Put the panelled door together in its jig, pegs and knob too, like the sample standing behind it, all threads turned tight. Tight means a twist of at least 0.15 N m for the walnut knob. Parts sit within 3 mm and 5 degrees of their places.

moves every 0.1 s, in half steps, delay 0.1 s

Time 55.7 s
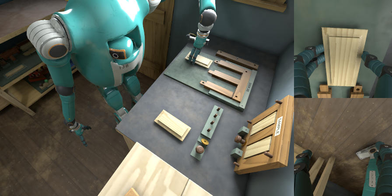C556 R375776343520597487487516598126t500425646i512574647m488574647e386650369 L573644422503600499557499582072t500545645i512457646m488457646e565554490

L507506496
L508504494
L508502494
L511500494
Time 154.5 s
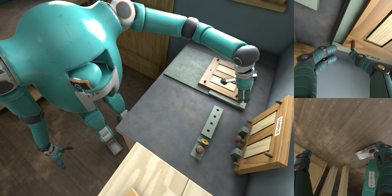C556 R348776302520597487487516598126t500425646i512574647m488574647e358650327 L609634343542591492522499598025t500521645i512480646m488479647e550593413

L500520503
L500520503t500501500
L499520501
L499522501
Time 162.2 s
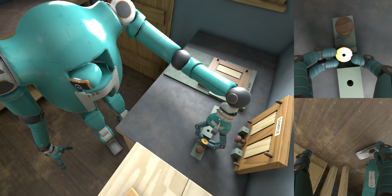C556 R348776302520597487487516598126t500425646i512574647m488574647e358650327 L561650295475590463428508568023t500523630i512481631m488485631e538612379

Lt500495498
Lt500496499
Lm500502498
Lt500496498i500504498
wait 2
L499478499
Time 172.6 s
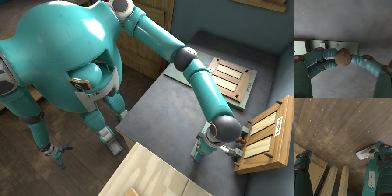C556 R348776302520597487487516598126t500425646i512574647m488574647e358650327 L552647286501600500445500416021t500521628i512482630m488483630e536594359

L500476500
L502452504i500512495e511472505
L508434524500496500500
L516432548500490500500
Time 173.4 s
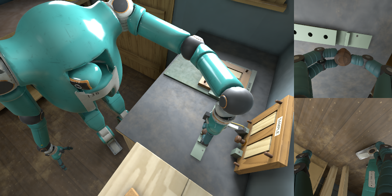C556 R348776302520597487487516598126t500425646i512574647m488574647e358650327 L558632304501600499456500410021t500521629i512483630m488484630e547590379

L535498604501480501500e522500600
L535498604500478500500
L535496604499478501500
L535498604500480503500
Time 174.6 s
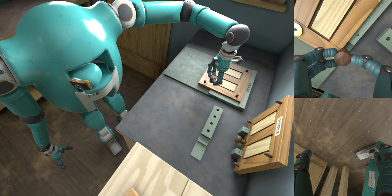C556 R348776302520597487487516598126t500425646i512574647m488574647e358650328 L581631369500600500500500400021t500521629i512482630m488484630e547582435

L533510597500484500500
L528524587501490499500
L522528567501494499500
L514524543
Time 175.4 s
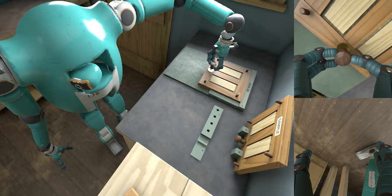C556 R348776302520597487487516598126t500425646i512574647m488574647e358650328 L590636395501600500513500401021t500521629i512482630m488484630e539573450

L500502500
L500506500
L499508501
L499510501
L500510500
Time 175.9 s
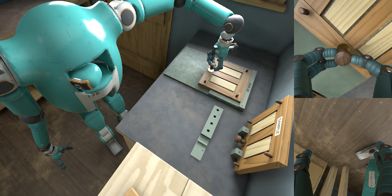C556 R348776302520597487487516598126t500425646i512574647m488574647e358650328 L590637395501600500512500401021t500521629i512482630m488484630e539573451

L500510500
L500508500t500484492m500514493
hold
hold
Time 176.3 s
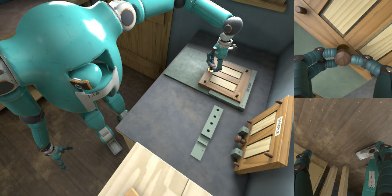C556 R348776302520597487487516598126t500425646i512574647m488574647e358650328 L590639395501600500512500401021t500521629i512483630m488484630e539574450

L499504499
hold
L499504499499504501500
L500504500499520501500
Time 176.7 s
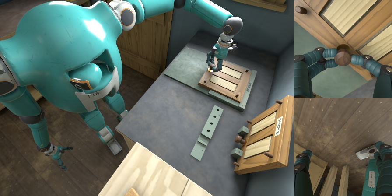C556 R348776302520597487487516598126t500425646i512574647m488574647e358650328 L590639395501600500512500401020t500521629i512483630m488484630e539574450

L500502500500542500500
L500502500500574500500
L499502501500602500500
L497502500500614500500
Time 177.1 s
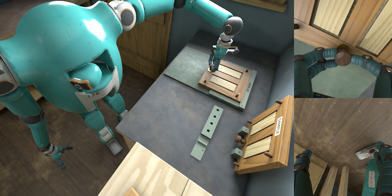C556 R348776302520597487487516598126t500425646i512574647m488574647e358650328 L590639396501600500461500408020t500521629i512483630m488484630e539574451

L499502499500616500500
L500502500499616501500
L500502500499616501500
L500502500500616500500
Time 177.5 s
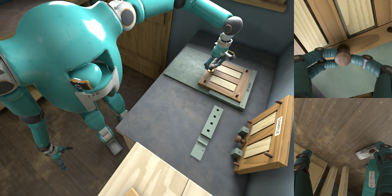C556 R348776302520597487487516598126t500425646i512574647m488574647e358650328 L590639396501600499408500460020t500521629i512483630m488484630e539574451

L500502500500616500500
L500502500500616500500
L500502500500616500500
L500502500500616500500e500494500
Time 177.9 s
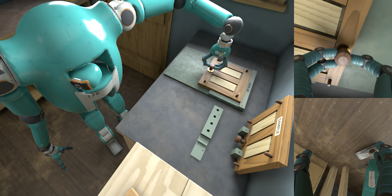C556 R348776302520597487487516598126t500425646i512574647m488574647e358650328 L590639396501600500410501544020t500521629i512483630m488484630e539575451

L499502501500616500500
L499502501500616500500
L499502501500616500500
L500502500500616500500
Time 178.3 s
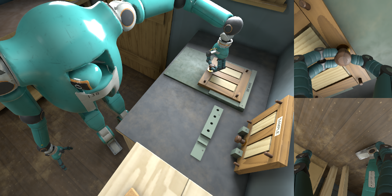C556 R348776302520597487487516598126t500425646i512574647m488574647e358650328 L590639396500600499475501597020t500521629i512483630m488484630e539574450

L500502500500618500500
L500502500500616500500
L500502500501616499500
L500502500501616499500
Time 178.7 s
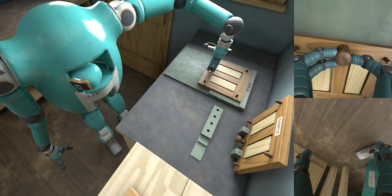C556 R348776302520597487487516598126t500425646i512574647m488574647e358650328 L590639395500600500558500581020t500521629i512483630m488484630e539575450

L501502501500616500500
L501502501500616500500
L501502501500616500500
L500502500500616500500
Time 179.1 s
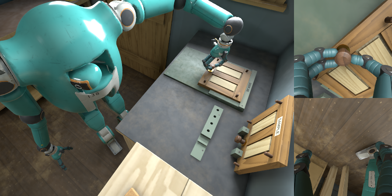C556 R348776302520597487487516598126t500425646i512574647m488574647e358650328 L590639395500600500600499508020t500521629i512483630m488484630e539575450

L501502501499608499500
L501502501499568499500
L501502501500524500500
hold
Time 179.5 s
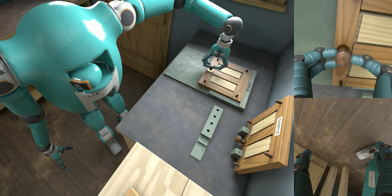C556 R348776302520597487487516598126t500425646i512574647m488574647e358650328 L590639395501600500586499448020t500521629i512483630m488484630e539575450

L501502501500500500500
hold
Lt500488494i500512494m500510495
L501502501500496500500t500496499i500504499m500504499
Lt500501500i500499500m500499500
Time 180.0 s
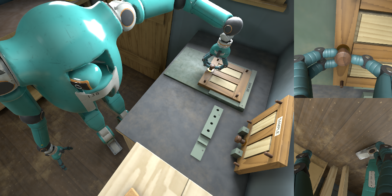C556 R348776302520597487487516598126t500425646i512574647m488574647e358650328 L590639395500600500585500448021t500521629i512482630m488484630e539575450

L503502500500496500500t500502500i500498500m500498500
Lt500503500i500497500m500497500
Lt500504500i500496500m500496500
L500500500499490499500t500504500i500494500m500493500
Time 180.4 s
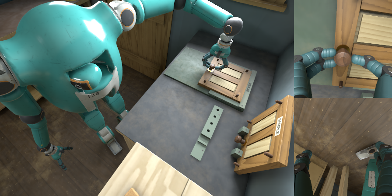C556 R348776302520597487487516598126t500425646i512574647m488574647e358650328 L590639395500600500586500449027t500524629i512480630m488481630e539575450

L500500500500452500500t500502500i500496500m500493500e500492500
L500500500500410500500m500496500
L500500500500390500500t500499500m500499500
L500500500500388500500
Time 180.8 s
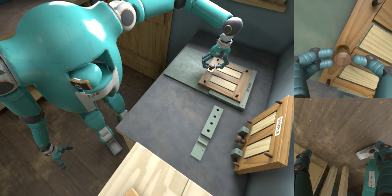C556 R348776302520597487487516598126t500425646i512574647m488574647e358650328 L590639395501600500600499492035t500527629i512475630m488474630e539574450

L500500500501388501500
L500500500501388501500
L500500500500386500500
L500500500500386500500
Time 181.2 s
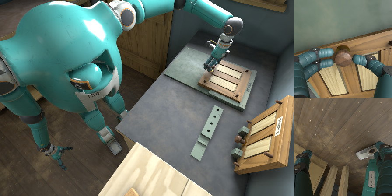C556 R348776302520597487487516598126t500425646i512574647m488574647e358650328 L590639396500600500572500569034t500526629i512475630m488475630e539575450

L499500501500388500500
L500500500500388500500
L500500500500386500500
L500500500500386500500
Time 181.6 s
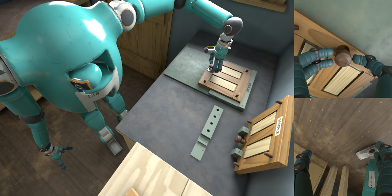C556 R348776302520597487487516598126t500425646i512574647m488574647e358650328 L590639396500600500496500600034t500526629i512475630m488475630e539575450

L499500501500388500500
L500500500499388501500
L500500500499386501500e500494500
L500500500500386500500
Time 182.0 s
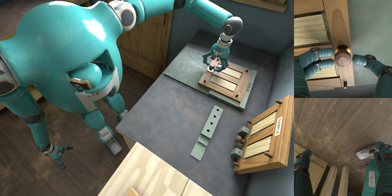C556 R348776302520597487487516598126t500425646i512574647m488574647e358650328 L590639396500600499416501554034t500526629i512475630m488475630e539575451

L500500500500388500500
L499502499500388500500
L500500500500386500500
L500500500500386500500
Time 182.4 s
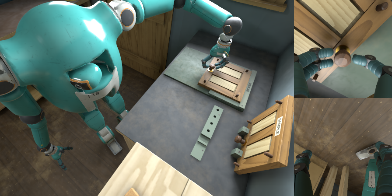C556 R348776302520597487487516598126t500425646i512574647m488574647e358650328 L590639396501600499401501484034t500526629i512475630m488475630e539574451

L500500500501388501500
L499500499499388501500
L501500499500386500500
L500500500500386500500
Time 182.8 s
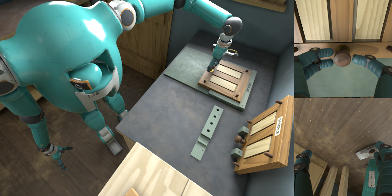C556 R348776302520597487487516598126t500425646i512574647m488574647e358650328 L590639396501600500456500410034t500526629i512475630m488475630e539575451

L500500497500388500500
L500500500500396500500
L500500500500434500500e501494499
L500500500500476500500
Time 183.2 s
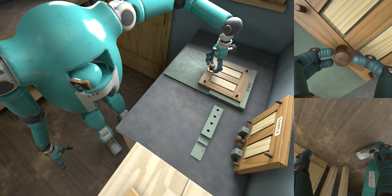C556 R348776302520597487487516598126t500425646i512574647m488574647e358650328 L590639395501600500524499403034t500526629i512475630m488475630e539575451

L500500500500496500500
hold
Lt500496500i500504500m500504500
L500498500500502500500t500495500m500505500
L501496501500506500500i500505500
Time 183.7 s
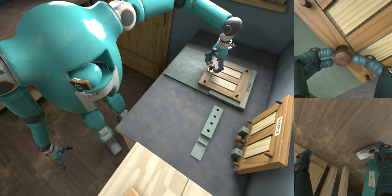C556 R348776302520597487487516598126t500425646i512574647m488574647e358650328 L590639395501600500526499403030t500524629i512477630m488476630e539574451

L501496501500506500500i500505500m500505500
L499498501500510500500t500503500i500505500m500505500
L500500500500530500500i500499500m500502500
L501502499500556500500t500494497i500504498m500503498
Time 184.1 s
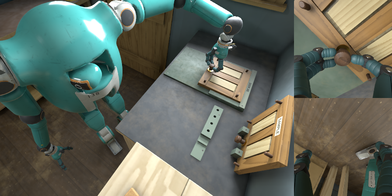C556 R348776302520597487487516598126t500425646i512574647m488574647e358650328 L590639396501600500518499402026t500524630i512481631m488481631e539574451

L500504497500584500500t500486493i500509495m500508495
L500504497500606500500t500482491i500514493m500512493
L500502497500614500500t500485492m500512494
L501502499500616500500t500484492i500514494m500514494
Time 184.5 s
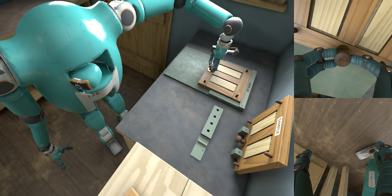C556 R348776302520597487487516598126t500425646i512574647m488574647e358650328 L590639395501600500454500411021t500520628i512482629m488482629e539575450

L500502500500618500500
L500502500500618500500
L500502500500616500500
L500502500500616500500
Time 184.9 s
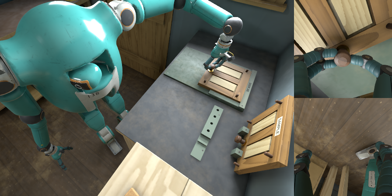C556 R348776302520597487487516598126t500425646i512574647m488574647e358650328 L590639395501600500405501468021t500520628i512482629m488482629e539575450

L500502500500618500500
L501502499500618500500
L501502499500616500500
L501502499500616500500e501494499
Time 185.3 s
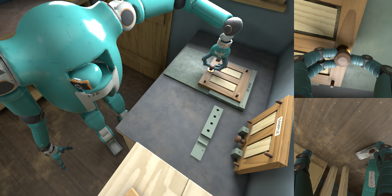C556 R348776302520597487487516598126t500425646i512574647m488574647e358650328 L590639395501600500421501561021t500520628i512482629m488482629e539575450

L501502501500618500500
L500502500500618500500
L501502499500618500500
L501502499500616500500
